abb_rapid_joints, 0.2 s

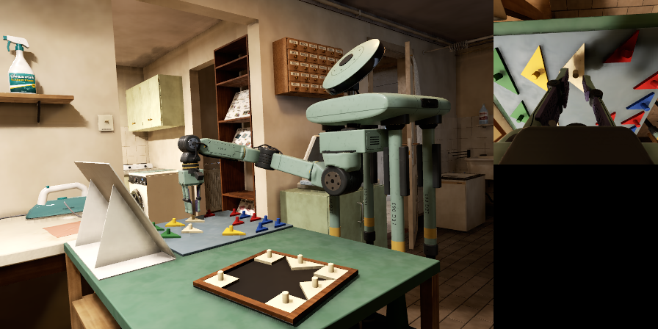R joints 86 102 -79 84 -79 101 -88, 640 -373 60, 0 1 -100, -100 2 0, 24. Torso joints 580. Base. Camera 1194 773 294, -58 -81 -6, -81 58 -5
MoveAbsJ [85.5,101.7,-79.4,84.5,-78.7,101.4,-87.7], vmax, fine, tool0;
g_MoveTo 23.9;
Set_torso [580.4];
Set_base [0.0,0.0,0.0];

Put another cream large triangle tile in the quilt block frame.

MoveAbsJ [85.3,101.7,-79.8,83.8,-79.2,101.4,-88.3], vmax, fine, tool0;
Set_base [0.2,-0.2,0.0];
